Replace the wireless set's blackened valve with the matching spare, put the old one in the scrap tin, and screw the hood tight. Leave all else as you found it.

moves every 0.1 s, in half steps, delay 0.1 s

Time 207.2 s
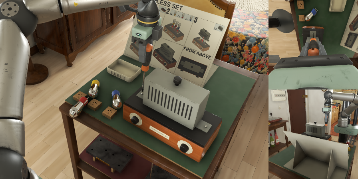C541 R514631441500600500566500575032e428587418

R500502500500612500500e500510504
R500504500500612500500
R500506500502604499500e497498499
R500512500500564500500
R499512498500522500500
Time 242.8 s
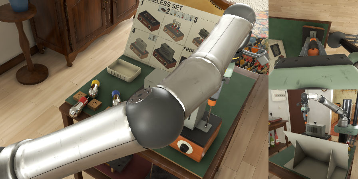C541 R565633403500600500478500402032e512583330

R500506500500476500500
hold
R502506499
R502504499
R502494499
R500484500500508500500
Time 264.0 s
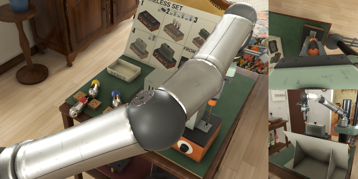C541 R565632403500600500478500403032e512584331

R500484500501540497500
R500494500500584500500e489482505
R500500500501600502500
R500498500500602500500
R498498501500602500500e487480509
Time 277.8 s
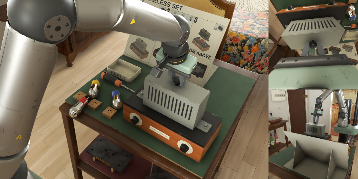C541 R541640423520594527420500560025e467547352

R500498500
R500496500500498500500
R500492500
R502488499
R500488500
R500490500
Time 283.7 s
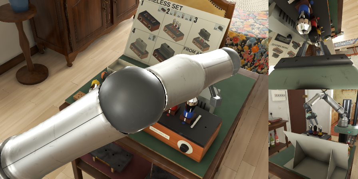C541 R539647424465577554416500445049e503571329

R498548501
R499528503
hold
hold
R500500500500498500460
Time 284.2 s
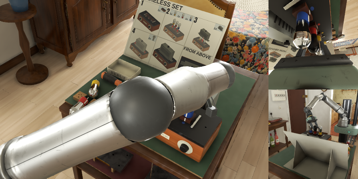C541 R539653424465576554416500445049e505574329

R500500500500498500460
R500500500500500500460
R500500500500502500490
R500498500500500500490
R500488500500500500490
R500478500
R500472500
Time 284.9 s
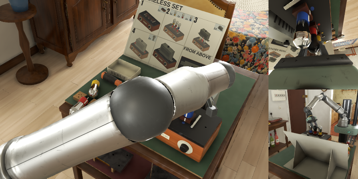C541 R539652424464576554417500444039e505573329

R501468502
R501452502
R502438506498502501500
R502428525494510509500
R501428549490520518500
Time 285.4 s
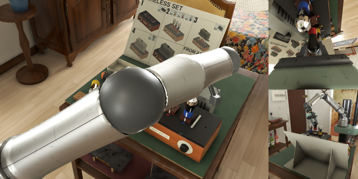C541 R539638425465577553416499446039e500568331

R502440574482532528500
R500452593477540534500
R497462604474544538500
R491464605473546539500
R483474603471548540500
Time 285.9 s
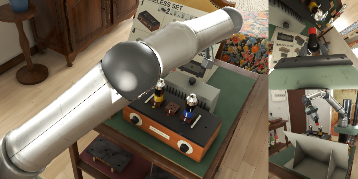C541 R539624449459576551409464481039e502573355

R474482604470548538500
R467492601470548538500
R461502599470548538500
R453512594468548539500
R450520589465548539500
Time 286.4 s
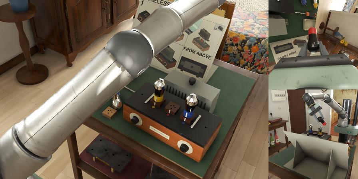C541 R530621477454575548432436535039e499585382

R451536579465550539500
R452552566464550540500
R454570551461550539500
R454586539461548539500
R459596521463546535500
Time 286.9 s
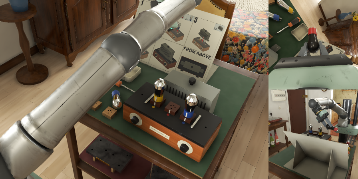C541 R516635495448573544484441579039e495596396

R462602510464544533500
R463602505464542533500
R463602505466542531500
R463602505464540530500
R462594503464538530500
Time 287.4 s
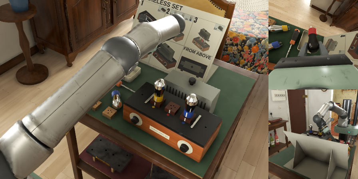C541 R505664498443570542535475590039e495600399

R469576503472532523500
R479554501479522516500e503522508
R488528500488510508500
hold
R500498500
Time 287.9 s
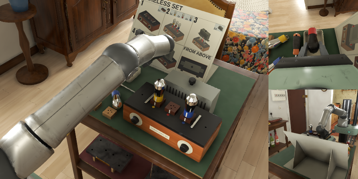C541 R499679499440569540556500583039e495605401

hold
hold
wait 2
R504514500501510502500
R507530500502518503500
R507534500501512502500
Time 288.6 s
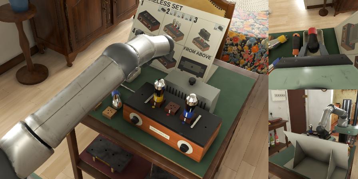C541 R499681499442569543560500580039e496605400

R503532501
R500532500
R500528500
R500516500
hold
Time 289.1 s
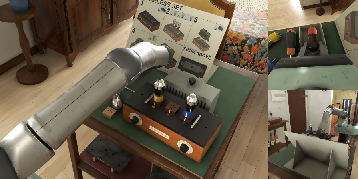C541 R500690499443569545562500578039e497609400

hold
R500500500500500500510
R500500500500500500505
hold
hold
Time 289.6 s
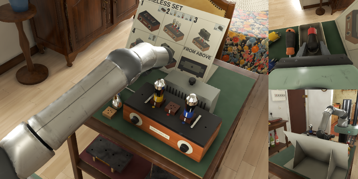C541 R500690499443569545562500578044e497609400

hold
hold
R502476499
R501452494500502500507
R494434483494508499500
R482432469487514499500
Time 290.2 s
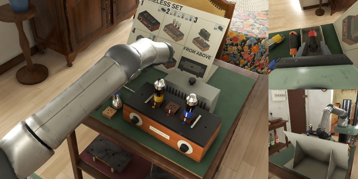C541 R500683498444569546563501577051e496605399

R461452449478526495500
R445484433472538494500
R435496425471544492500
R436498422472546494500
R434498423474546493500
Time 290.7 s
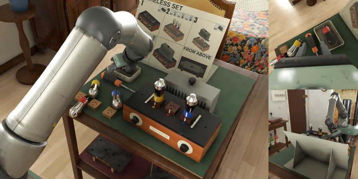C541 R485674479465582544587512547051e479570388

R437498424476546492500
R435496425480548491500
R435496425483550492500
R435496425486550492500
R437496427489550490500e400458466
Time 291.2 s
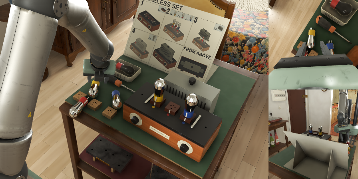C541 R469674460489591540599510504051e458554381

R450496440492540491500e415470471
R462498455496530493500
R467500464497526495500
R469500466497524495500
R473498470498522494500
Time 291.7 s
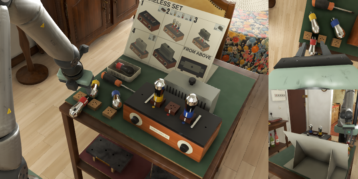C541 R457672446508593536595504470051e436547373

R477498472498520494500
R484500482498512497500
R493500493499504498500
hold
hold
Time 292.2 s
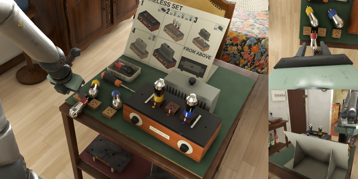C541 R453672440515593534591500459051e423546370

hold
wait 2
R500498500
R500490500e500490500
R500474500e501474502
R500458500e499460498
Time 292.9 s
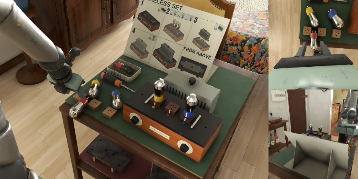C541 R453670440515593534591500459051e423543370

R498450501e496456493
R498452501e497458495
R500458500e501458497
R500460500e503460501
R500460500e500460500
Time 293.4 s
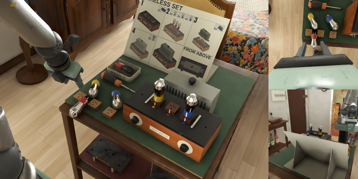C541 R453659441515593534591500459051e422533369

R500460500e500460500
R500468500e504462507
R500484500e505474511
hold
hold
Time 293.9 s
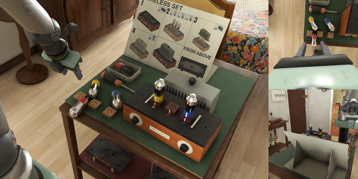C541 R453650441515593534591500459051e423523370

hold
hold
R500502500494482494500
R501506497485462488500e491506513
R502512496479442482500
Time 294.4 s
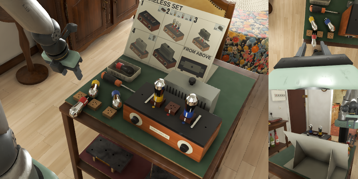C541 R453650440515593533595496468051e422524371

R501514497475424480500e501508521
R504516495471412481500e510510522
R501516494468404480500e518510524
R501516494468400483500
R501516494468398487500
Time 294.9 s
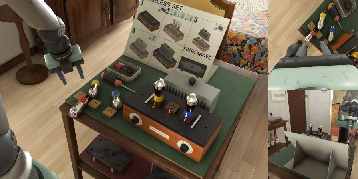C541 R454654439513597520590480539051e424526376

R502516496470398491500
R504516495471398492500
R502516496472396494500
R502514496476394496500
R502514496479396497500
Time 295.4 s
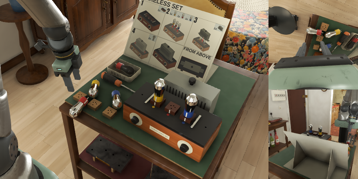C541 R454659438512599503512496599051e431529383

R502514496482396497500
R503514498482394497500
R503512498482394497500
R502512499482396497500
R502512499480396498500
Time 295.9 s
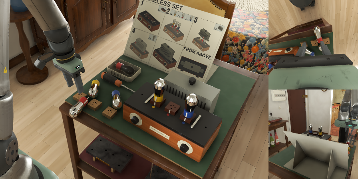C541 R455662437515599498422513561051e438531386

R503514498480394498500
R503514498479396497500
R503514498477396493500
R503516498477396491500
R502516496475398487500
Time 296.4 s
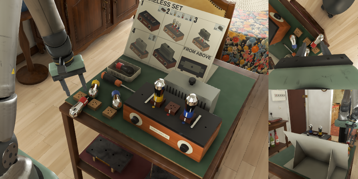C541 R456666437522597496409519463051e443534389

R502516496471398485500
R503518498468400483500
R502518496465402479500
R501516497463404479500
R501518497462406477500
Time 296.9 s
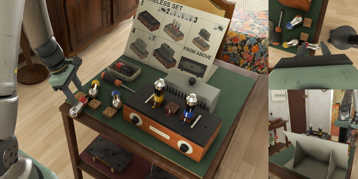C541 R457671436540592498484505401051e441537395

R502520499469412477500
R498522501482418476500e472516520
R496520505502432477500
R493520504518446484500
R492520505532456487500
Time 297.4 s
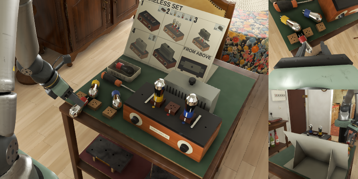C541 R456677436556580523561479424051e432543402

R490518506542462488500
R485516510547466489500e508576564
R482516509549468488500
R485514507546472487500
R488508503540478489500
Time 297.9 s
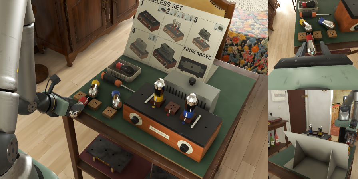C541 R453682438548555568583497444051e431565419

R494504502525486491500
hold
hold
hold
hold
R501516502
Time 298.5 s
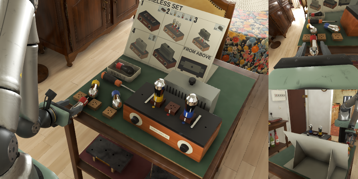C541 R452683438544541580587500451051e429574423

R503534505
R505540504
R504536502502500499500
R502520503
R501506502
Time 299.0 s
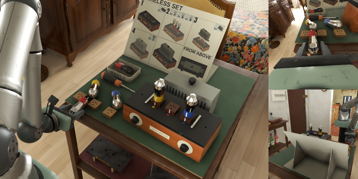C541 R452691439545541580587500451051e429583427

hold
hold
hold
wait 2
R500500500500500500460
R500500500500500500460
